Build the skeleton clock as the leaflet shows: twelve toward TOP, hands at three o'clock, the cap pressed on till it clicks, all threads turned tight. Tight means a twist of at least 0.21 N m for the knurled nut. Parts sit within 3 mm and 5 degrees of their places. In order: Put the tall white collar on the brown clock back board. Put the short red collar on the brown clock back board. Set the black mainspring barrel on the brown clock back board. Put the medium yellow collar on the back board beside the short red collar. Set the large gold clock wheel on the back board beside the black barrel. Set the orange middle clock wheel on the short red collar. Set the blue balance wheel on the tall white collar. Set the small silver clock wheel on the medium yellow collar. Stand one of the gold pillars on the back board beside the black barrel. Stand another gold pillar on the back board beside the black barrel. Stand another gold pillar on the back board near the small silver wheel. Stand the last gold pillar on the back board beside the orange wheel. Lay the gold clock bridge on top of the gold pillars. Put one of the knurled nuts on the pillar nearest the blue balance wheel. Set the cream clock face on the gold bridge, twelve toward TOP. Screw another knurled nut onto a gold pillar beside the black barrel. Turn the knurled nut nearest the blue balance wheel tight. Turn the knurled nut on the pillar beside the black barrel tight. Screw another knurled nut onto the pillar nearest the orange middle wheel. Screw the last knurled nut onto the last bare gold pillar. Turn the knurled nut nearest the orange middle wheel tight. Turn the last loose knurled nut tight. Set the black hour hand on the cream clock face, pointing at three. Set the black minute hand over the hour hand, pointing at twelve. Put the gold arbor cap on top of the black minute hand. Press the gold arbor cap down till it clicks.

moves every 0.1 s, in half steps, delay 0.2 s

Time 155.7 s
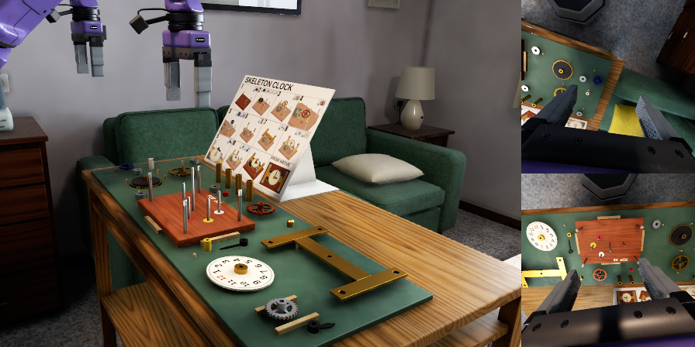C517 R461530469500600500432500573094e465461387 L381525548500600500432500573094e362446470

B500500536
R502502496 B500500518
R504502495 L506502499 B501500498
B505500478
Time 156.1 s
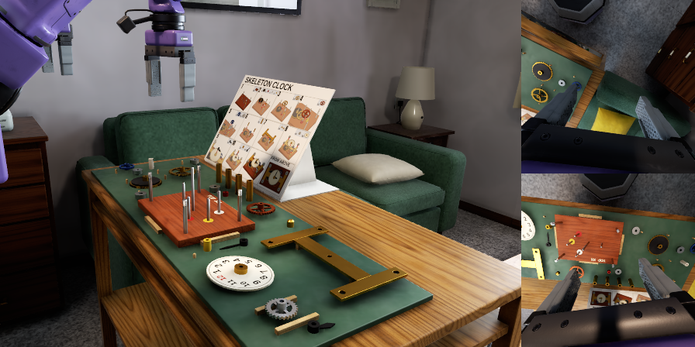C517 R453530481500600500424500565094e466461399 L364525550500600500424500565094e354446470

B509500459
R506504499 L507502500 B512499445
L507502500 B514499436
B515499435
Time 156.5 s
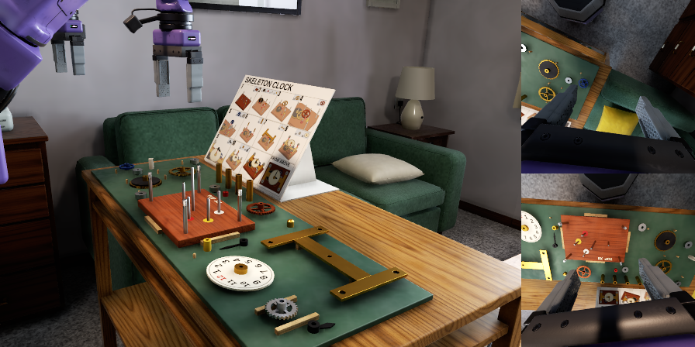C517 R463530473500600500431500572094e467461390 L382525551500600500431500572094e363446473

R501502497 B514499439
B512499449
B508500464
B504500483
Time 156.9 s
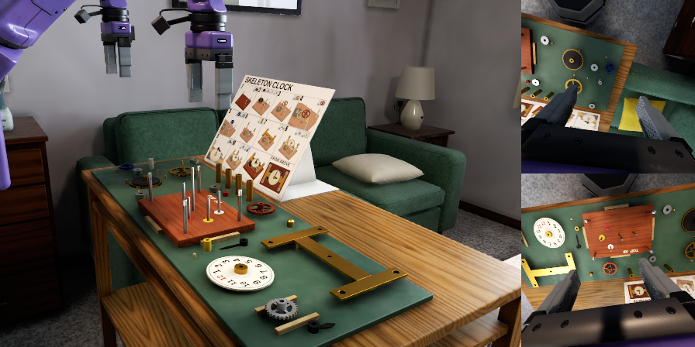C517 R478530457500600500445500583094e467461375 L413525548500600500445500583094e380446475

R495500503 L494502501
L492502502
hold
hold
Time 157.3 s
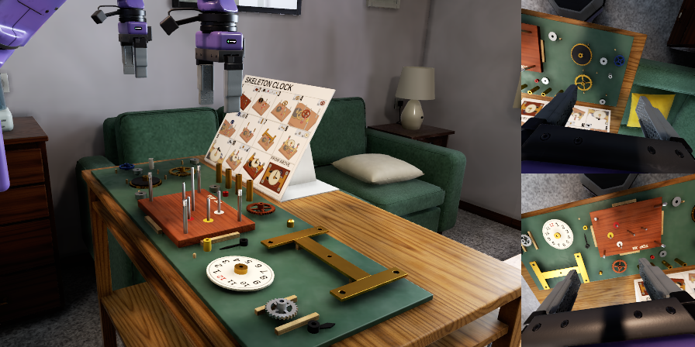C517 R480530454500600500447500585094e467461372 L417525547500600500447500585094e382446475

hold
hold
hold
hold
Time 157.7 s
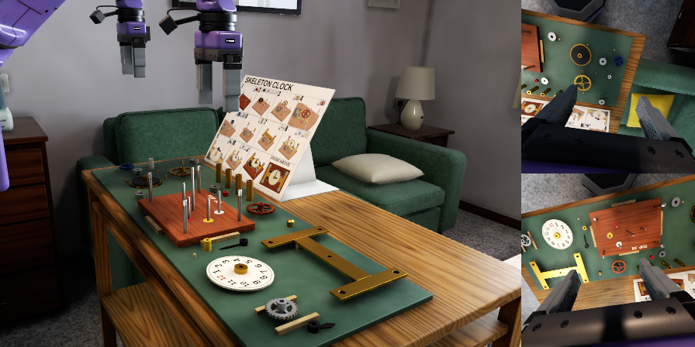C517 R480530454500600500447500585094e467461373 L417525547500600500447500585094e382446475

R513516499500512500460 L501520502500502500460
R529534498500528500460 L506542506500506500460
R551558499500546500460 L508570509500510500460
R567574501500560500464 L511590514500512500467
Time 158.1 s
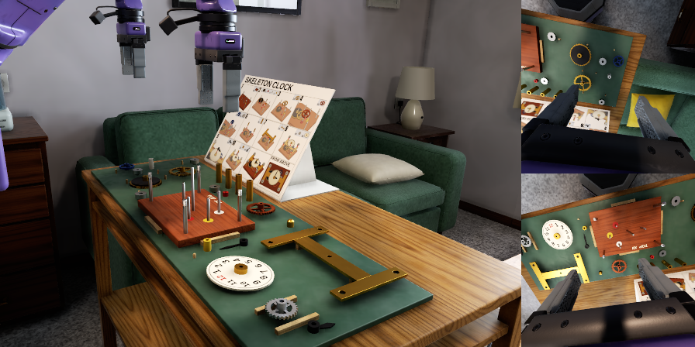C517 R482531454500600500452500588062e468462373 L417527547500600500448500585059e383446476

R578588501500570500500 L512606516500514500500
R586594499500578500500 L513616518500514500500e537532545
R591598498500582500500 L515620517500516500500e541538548
R592598497500584500500 L515622517500516500500
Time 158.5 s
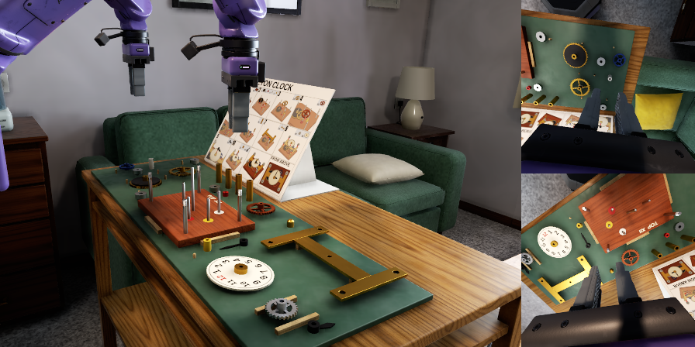C517 R493544454499600500487500599026e472468376 L419543550500600500454500589026e387450483

R593600499502584499500 L515622517500516500500
R591600498501582497500 L513622518502516499500
R586594499501578497500 L513616518502516499500
R577584500501570497500 L512608516502514499500
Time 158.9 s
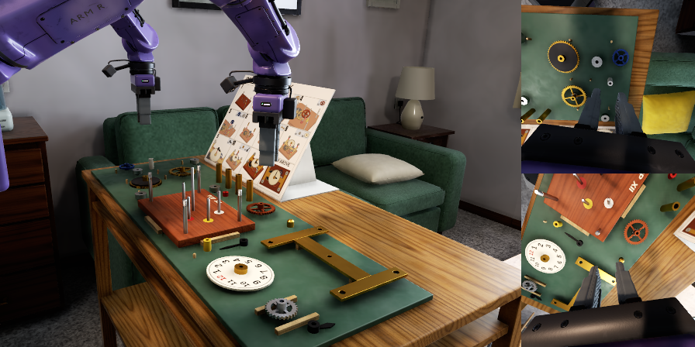C517 R508560454499600500533500594026e477478382 L421562553499600499463501593026e394458492

R563568499502558499500e510544531 L510596513502512499500e527550540
R547550500502544499500e506532525 L508584509
R528530499 L503570505500504500500
L501556502500502500500
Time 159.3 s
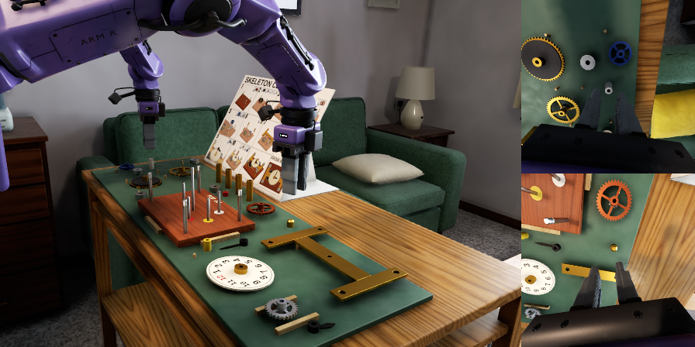C517 R519572454499600500564500577026e479487387 L423579555500600500470500595026e399466500

R503506501500504500500 L500540500
R500502500 L500526500
L500516500
L500508500
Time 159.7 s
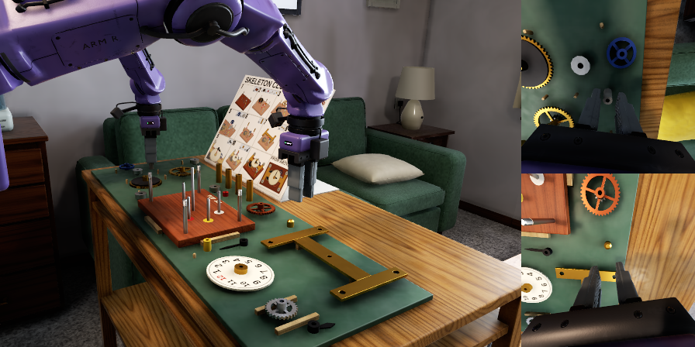C517 R521574454500600500568500573026e480488388 L424586555499600500470500596026e400470503

hold
hold
L500502500500500500474
hold
